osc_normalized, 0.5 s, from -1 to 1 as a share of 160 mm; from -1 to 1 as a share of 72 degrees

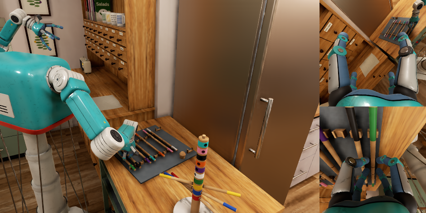R 211 -408 882, 12 23 -97, -30 94 19, 26, tips 0 -20 123, 20 0 123, 0 20 123, -20 0 123. L 360 146 1455, 43 -72 -55, -80 -59 14, 126, tips 0 73 123, 73 0 123, 0 -73 123, -73 0 123. Base. Camera -629 -966 1628, 84 36 -41, 40 -91 2

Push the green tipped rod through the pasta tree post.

[0.004, 0.002, -0.143, -0.006, 0.002, 0.000, 0.58, 0.000, 0.000, 0.000, 0.000, 0.000, 0.000, 0.000, 0.000, 0.000, 0.000, 0.000, 0.000, 0.000, 0.000, 0.000, 0.000, 0.000, 0.000, -1.00, 0.000, 0.000, 0.000, 0.000, 0.000, 0.000, 0.000, 0.000, 0.000, 0.000, 0.000, 0.000, 0.000, 0.000, 0.000]
